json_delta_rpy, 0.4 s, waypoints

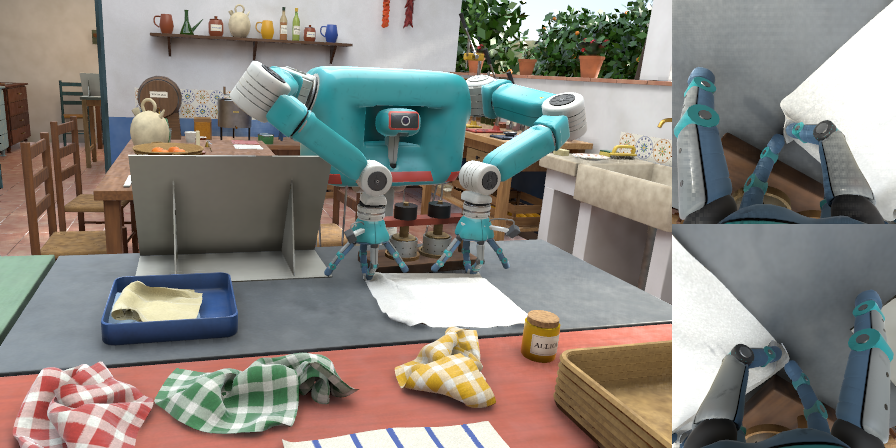R 387 -179 17, -1 0 -100, -100 8 1, 10, tips 0 -13 121, 89 0 114, 0 10 121, -88 0 115. L 413 67 17, 1 1 -100, 99 -12 1, 7, tips 0 12 122, 88 0 115, 0 -8 124, -88 0 115. Base. Camera 1489 -644 452, -91 32 -26, 32 95 4

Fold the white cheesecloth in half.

{"right": {"position": {"x": 0.0, "y": 0.0, "z": -0.2}, "rotation": {"roll": 0.0, "pitch": 0.0, "yaw": 0.1}, "grip": 0.23, "thumb": {"thumb_x": 0.0, "thumb_y": -8.7, "thumb_z": 2.0}, "index": {"index_x": 6.9, "index_y": 0.0, "index_z": -5.2}, "middle": {"middle_x": 0.0, "middle_y": 11.4, "middle_z": 1.6}, "ring": {"ring_x": -7.5, "ring_y": 0.0, "ring_z": -6.0}}, "left": {"position": {"x": -0.2, "y": -0.2, "z": 0.1}, "grip": 0.23, "thumb": {"thumb_x": 0.0, "thumb_y": 8.9, "thumb_z": 1.5}, "index": {"index_x": 7.8, "index_y": 0.0, "index_z": -6.5}, "middle": {"middle_x": 0.0, "middle_y": -13.7, "middle_z": -0.9}, "ring": {"ring_x": -7.5, "ring_y": 0.0, "ring_z": -6.0}}}
